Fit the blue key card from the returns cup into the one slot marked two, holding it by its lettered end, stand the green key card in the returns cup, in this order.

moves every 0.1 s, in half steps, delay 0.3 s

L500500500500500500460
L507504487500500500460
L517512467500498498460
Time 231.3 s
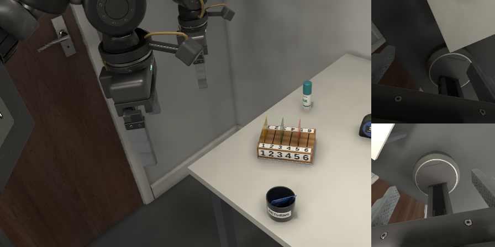C538 R470590360500600500501500400110e424493317 L488626458500600500501500400110e443539496

L530520439503496496460
L541528416503496494460
L548532401503496493460
L550534398502494492460e555520407
L552534398502494492472e550520402
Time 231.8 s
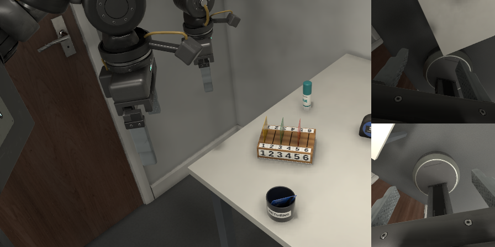C538 R470590360500600500501500400110e424493317 L493629448502600501503501400059e450541487

L550536398502494492500e545524397
L550536398502494492500
L553534396502494492500
L553534396503496493500
L553536396504496491500
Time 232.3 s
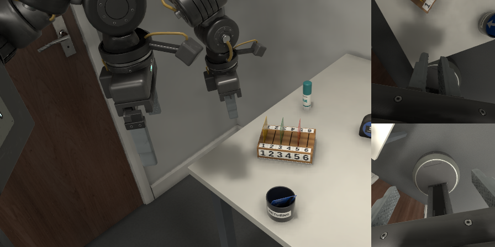C538 R470590360500600500501500400110e424493317 L506638422508600503508503400016e463547462

L550536398504494491500
L552534398502494492500
L547542407502496492500
L542554423503496493500e486586375
L528560448
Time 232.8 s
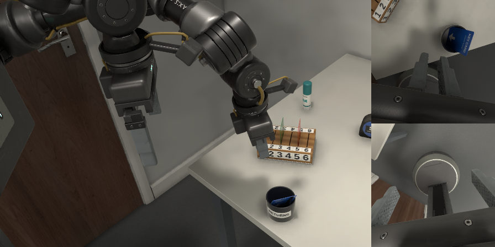C538 R470590360500600500501500400110e424493317 L518646399513599506513505401016e467556438

L513552476503498496500
L507534495
hold
L502504502
hold
